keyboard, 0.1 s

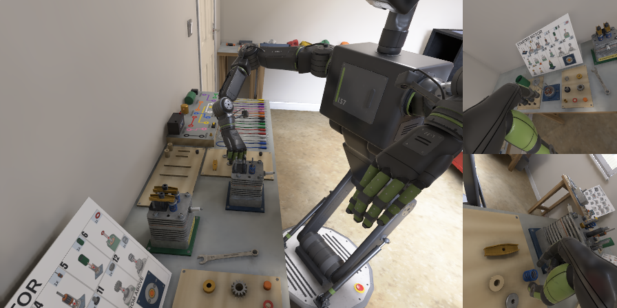R 26 614 833, -12 98 -13, 58 -3 -81, 18, tips 15 24 124, 16 70 125, 6 44 74, -10 40 66, -21 39 60. L 259 312 329, 0 100 0, 90 0 43, 96, tips 15 12 123, 21 -106 124, 4 -106 125, -13 -107 122, -28 -104 102. Base. Camera 652, 1 56 83, 100 -2 0

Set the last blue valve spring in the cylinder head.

R> f3
